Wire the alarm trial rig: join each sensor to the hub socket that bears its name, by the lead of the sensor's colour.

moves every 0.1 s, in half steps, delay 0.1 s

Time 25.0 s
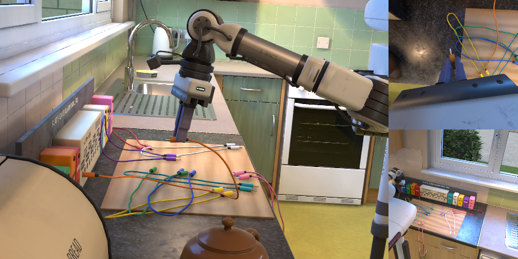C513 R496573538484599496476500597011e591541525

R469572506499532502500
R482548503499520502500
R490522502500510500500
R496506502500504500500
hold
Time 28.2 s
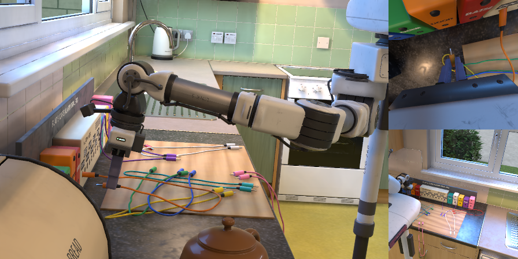C513 R463597538483598499499500600011e562554529

hold
R500500500
hold
hold
R496502499
R488504498
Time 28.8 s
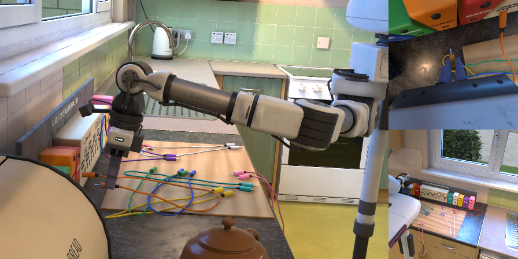C513 R463597538483598499499500600011e562554529

R479508501
R473510501
R470510501
R472510500
R476510498
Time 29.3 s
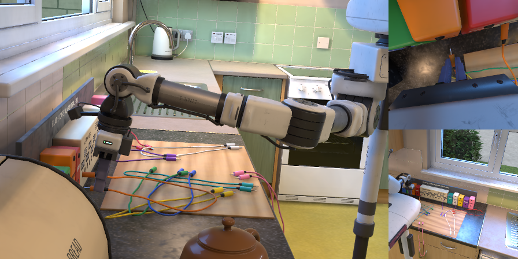C513 R456599538483599500499500600011e556555532

R480510499
R484506500
R486502501
R486500499
R484500500
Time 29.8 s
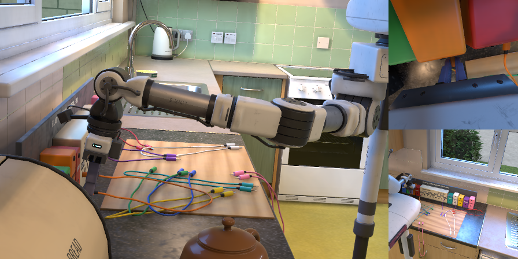C513 R452601538483598500498500600011e552556536

R482500500
R480500499
R479502501
R477502499
R477502499
